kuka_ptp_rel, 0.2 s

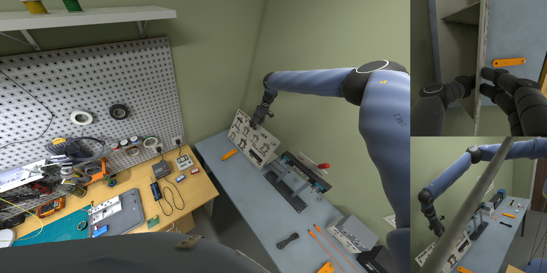R joints 96 10 -126 55 -63 31 1, 967 -89 265, -11 9 -99, -74 65 14, 0, tips 0 -10 176, 15 11 176, -15 11 176. Torso joints 904. Base. Camera 136 21 959, 65 22 -73, 32 -95 0

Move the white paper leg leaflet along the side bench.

PTP_REL {A1 -1.46, A2 -1.06, A3 -0.27, A4 -5.05, A5 -1.18, A6 1.41, A7 -3.58}
SET_thumb({thumb_x 0.0, thumb_y -0.4, thumb_z 1.3})
SET_index({index_x 0.0, index_y 1.6, index_z 0.8})
SET_middle({middle_x 0.0, middle_y 1.6, middle_z 0.8})
